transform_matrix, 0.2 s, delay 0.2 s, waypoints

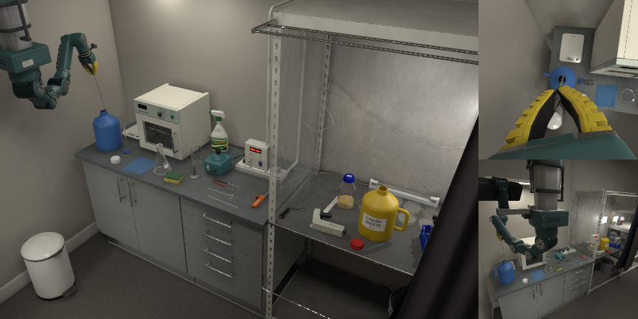R 229 -546 509, 14 -34 -93, -92 -38 0, 0. Base. Camera -1813 1051 1369, 47 -72 -51, -84 -54 -1
matrix: 0.355 -0.924 0.141 0.229 -0.861 -0.382 -0.335 -0.546 0.364 -0.002 -0.931 0.509; gripper: 0.000
base: 0.000 0.000 0.000

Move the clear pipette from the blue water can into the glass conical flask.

matrix: 0.350 -0.927 0.133 0.196 -0.866 -0.374 -0.331 -0.531 0.356 0.001 -0.934 0.589
base: -0.001 0.000 0.000
